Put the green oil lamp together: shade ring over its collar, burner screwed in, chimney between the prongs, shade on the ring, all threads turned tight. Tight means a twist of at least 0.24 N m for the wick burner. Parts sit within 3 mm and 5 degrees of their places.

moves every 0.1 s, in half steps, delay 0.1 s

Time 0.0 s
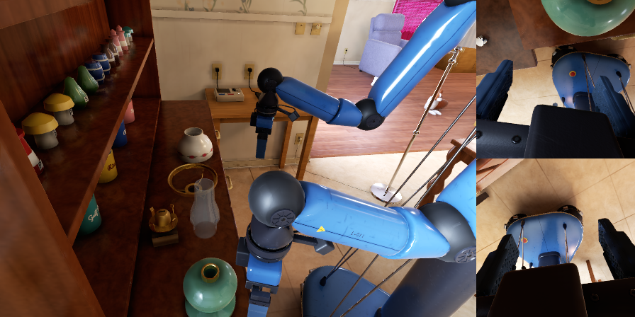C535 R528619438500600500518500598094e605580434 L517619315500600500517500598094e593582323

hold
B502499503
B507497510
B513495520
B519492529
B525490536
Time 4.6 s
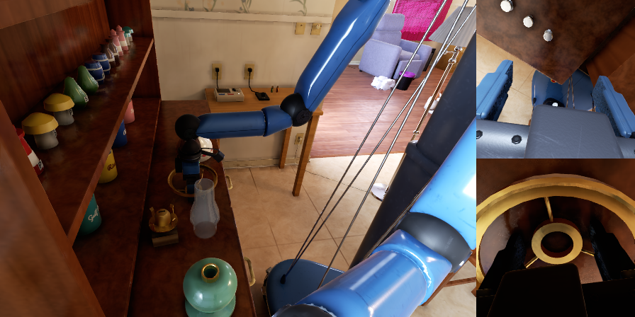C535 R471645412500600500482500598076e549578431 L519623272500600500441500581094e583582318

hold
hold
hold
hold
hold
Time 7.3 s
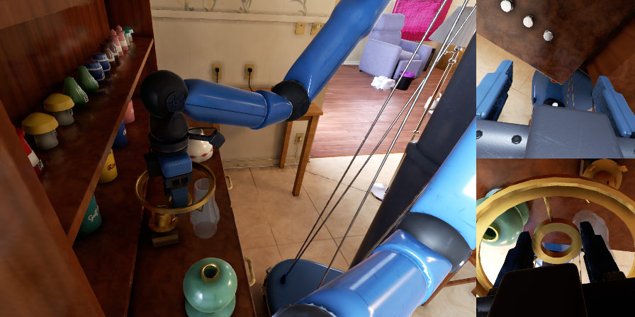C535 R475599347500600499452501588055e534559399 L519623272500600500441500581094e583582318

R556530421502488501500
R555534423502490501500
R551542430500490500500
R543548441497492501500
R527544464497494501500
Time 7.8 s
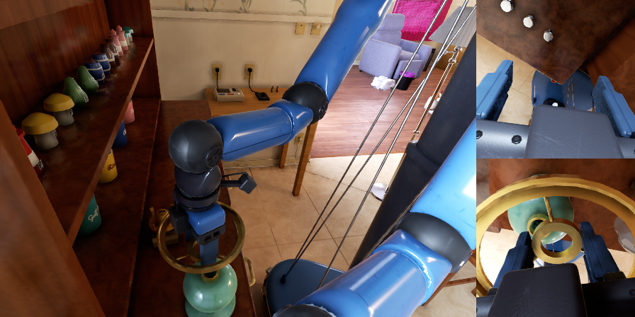C535 R490609326500600500443500582055e541556388 L519623272500600500441500581094e583582318

R512536486
R502520496
R500506500500500500500
hold
hold
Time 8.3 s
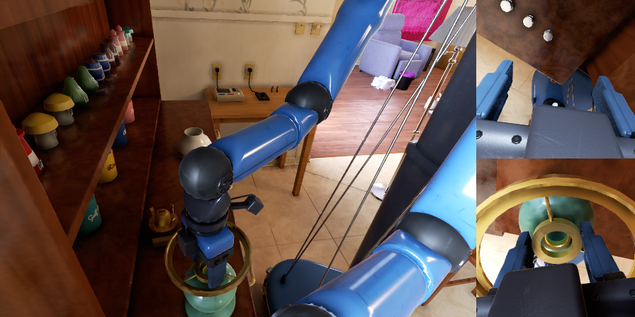C535 R492615323499600499442500581055e543555386 L519623272500600500441500581094e583582318

hold
R502504501
R504508502
R504508502
R501508503
R500508500
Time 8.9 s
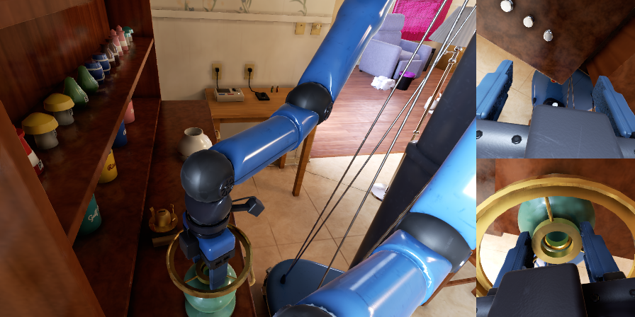C535 R493617323499600500442500581055e543555386 L519623272500600500441500581094e583582318

R500508500
R500508500
R500510500
R500508500
R500508500
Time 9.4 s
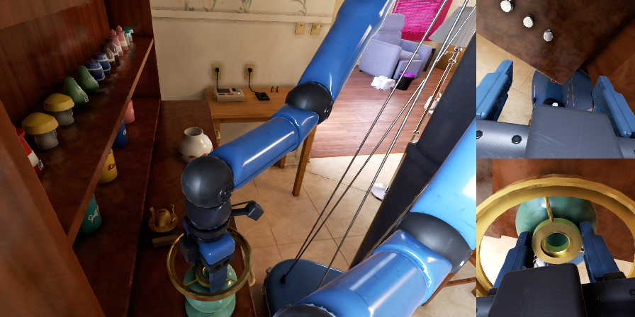C535 R493620323499600500442500581055e543555386 L519623272500600500441500581094e583582318

hold
hold
hold
R502502501501500498515
R502500501
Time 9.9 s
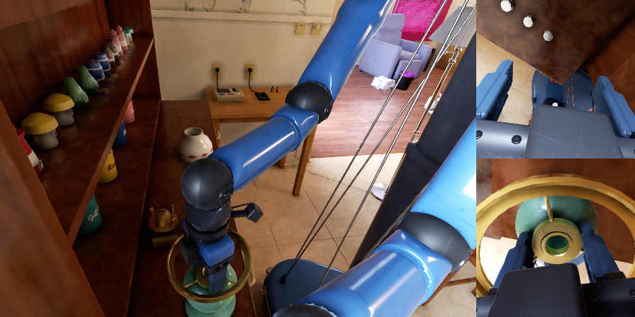C535 R493620323499600499442500581055e543555386 L519623272500600500441500581094e583582318

R502500501500500500500
hold
hold
hold
hold
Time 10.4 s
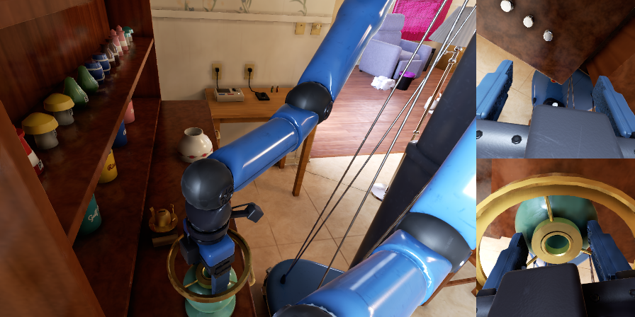C535 R493621323500600500442500581070e543555386 L519623272500600500441500581094e583582318

hold
R500478500
R500456500
R502434501500492500500
R502422505500480500492
R489428517500468500500
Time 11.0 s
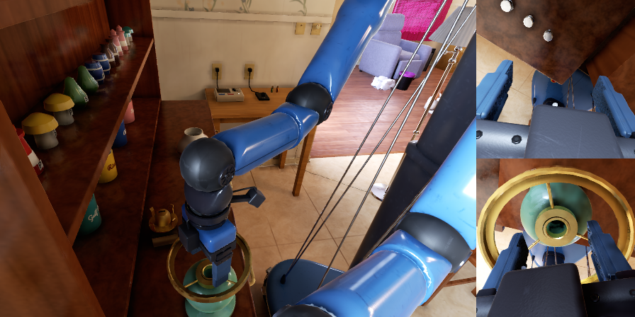C535 R493610323500600499438500578070e543555386 L519623272500600500441500581094e583582318

R475446532503460499500
R459466551503450499500
R443482568500444500500
R435498575500442500500
R435506575500444500500
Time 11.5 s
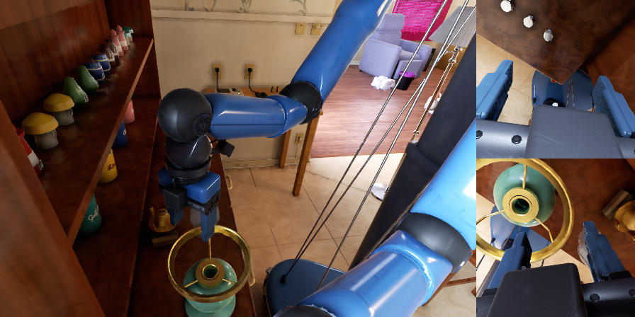C535 R483599336500600500410500544062e539556391 L519623272500600500441500581094e583582318

R435518575500446500500
R438528574502446501500
R440538570502448501500
R441544567502452501500
R457552563500458500500
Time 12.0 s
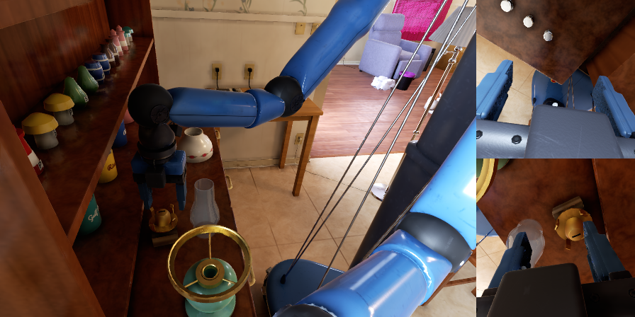C535 R465606356500600500400500494062e531557400 L519623272500600500441500581094e583582318

R473556558499464502500
R487552538499476502500
R498538517
R502520505502498501500
hold
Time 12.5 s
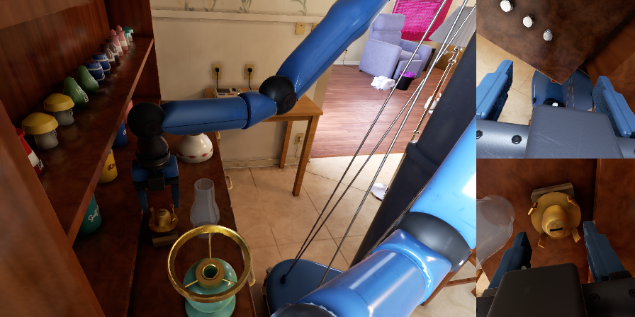C535 R460619367500600500404500472062e529558407 L519623272500600500441500581094e583582318

hold
hold
R499514502
R499530502
R500540500
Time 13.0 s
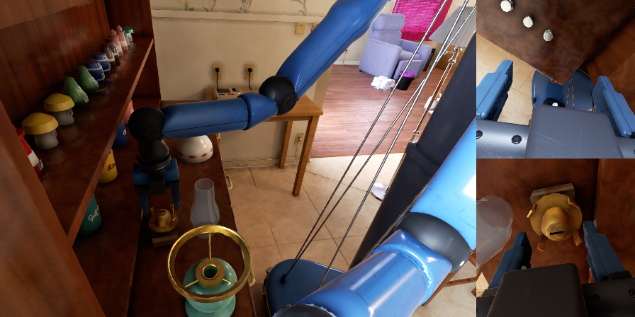C535 R460622367500600501404500472062e529558407 L519623272500600500441500581094e583582318

R498544499
R498536499
R500522500
R502510501
hold
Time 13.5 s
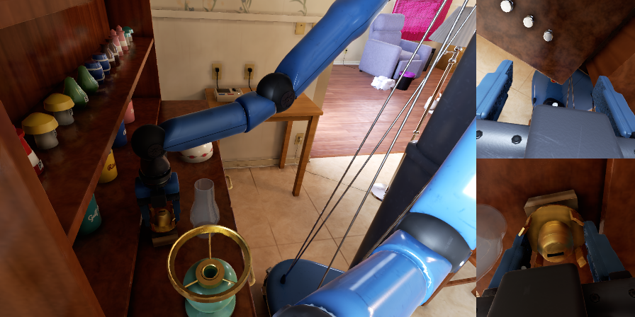C535 R459631367500600501404500472062e527557406 L519623272500600500441500581094e583582318

hold
R500500500500500500464
hold
hold
hold
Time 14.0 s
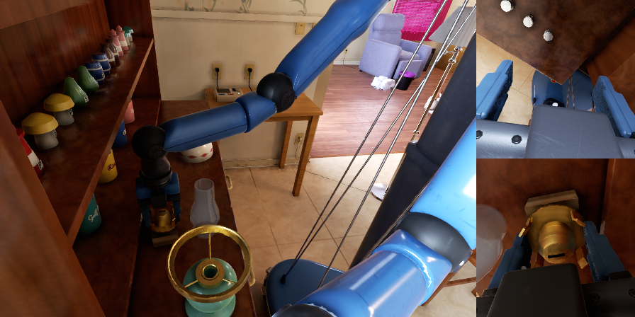C535 R460631367500600500404500472057e527557406 L519623272500600500441500581094e583582318

hold
hold
hold
hold
R500478500
R501454498
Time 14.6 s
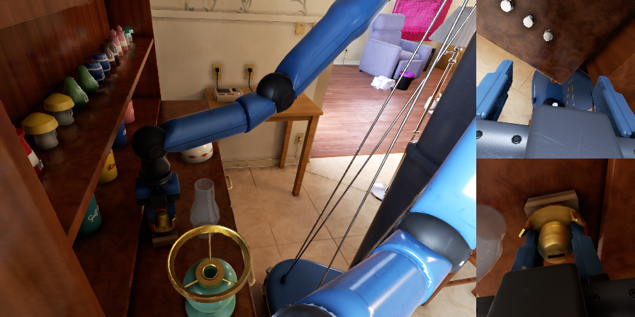C535 R460631367500600500404500472037e527557406 L519623272500600500441500581094e583582318

R505434494500498500500
R510420485
R518414469499496502500
R529414452499496502500
R534418441500494500500
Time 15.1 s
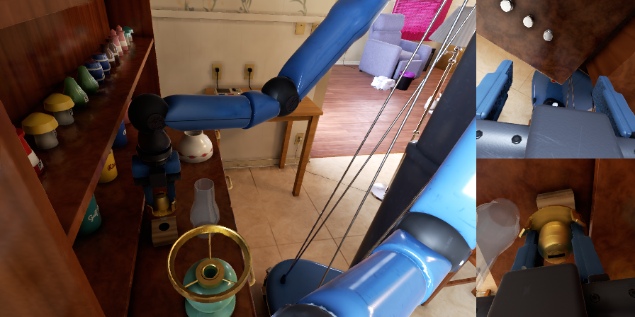C535 R462611361498600500405498469037e530559405 L519623272500600500441500581094e583582318

R535422435500492500500
R538428430499492502500
R542434427499492502500
R549446426500492500500
R559462424500492500500
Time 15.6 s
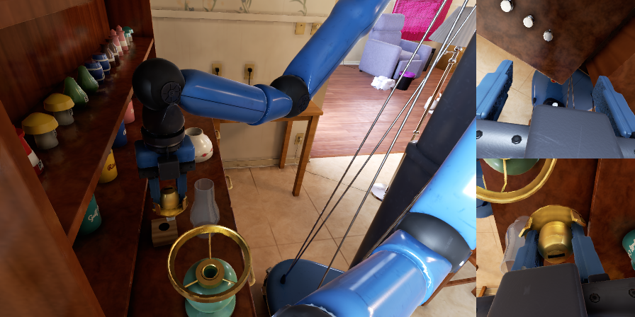C535 R473591343497600499407497463037e533554395 L519623272500600500441500581094e583582318

R568490427501492498500
R573520436502490496500
R566546450502492496500
R551560465501494498500
R531556482
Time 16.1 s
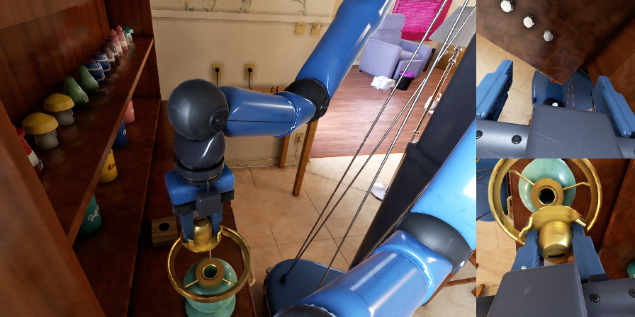C535 R491595325499600501410500456037e540553386 L519623272500600500441500581094e583582318

R512542495
R502524501498500499500
R499508502
hold
hold
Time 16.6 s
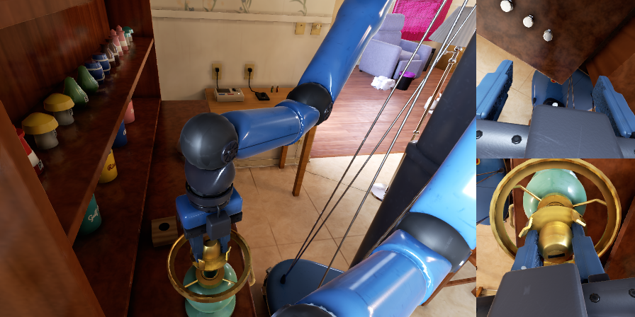C535 R494603324500600500411500455037e543555386 L519623272500600500441500581094e583582318

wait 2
R500506500
R500514500
R502522501
R502526501
R500524500
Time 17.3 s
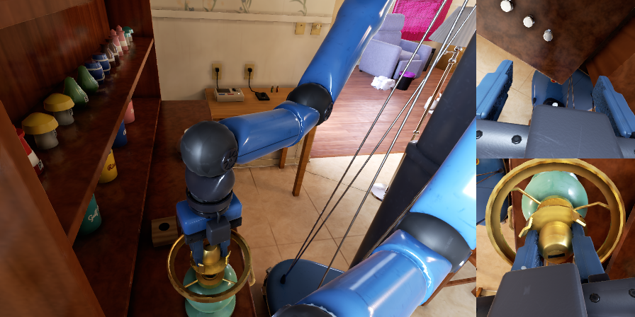C535 R494607324500600500411500455037e543556386 L519623272500600500441500581094e583582318

R500518500
R500514500
R500510500
R500506500
R500504500500504500500
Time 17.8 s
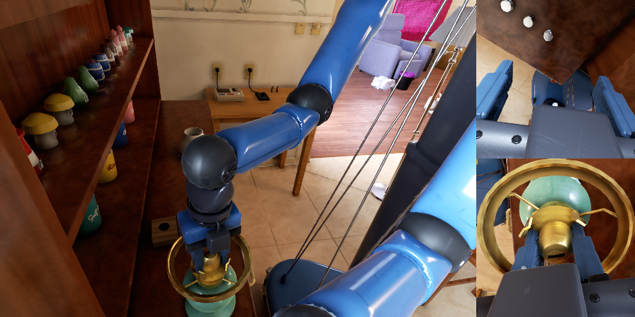C535 R494611324500600501411500455037e543556386 L519623272500600500441500581094e583582318

R500504500500530500500
R500504500500558500500
R500504500500582500500
R500504500500598500500
R500504500500606500500
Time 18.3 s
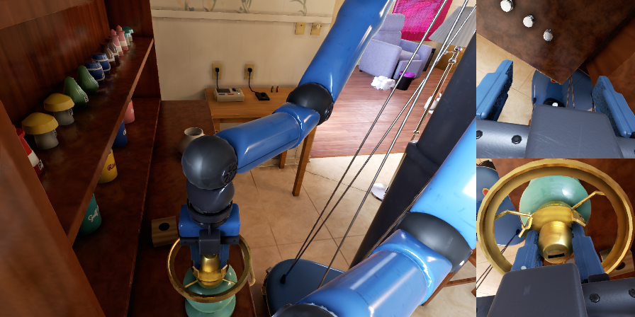C535 R494611324500600501400500502037e543556386 L519623272500600500441500581094e583582318

R500504500500608500500
R500504500500608500500
R500504500500606500500
R500504500499606502500
R500504500499608502500
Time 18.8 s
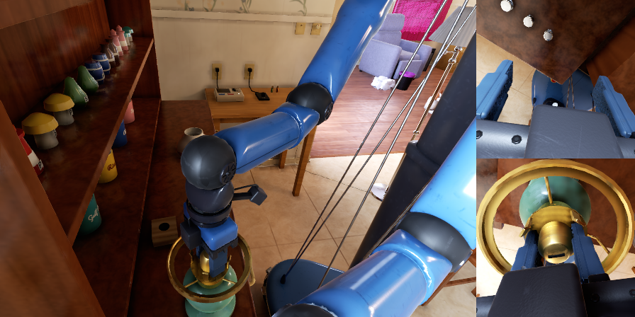C535 R494611324501600500448500586037e543555386 L519623272500600500441500581094e583582318

R500504500500608500500
R500504500500606500500
R500504500500608500500
R500504500500608500500
R500504500500608500500
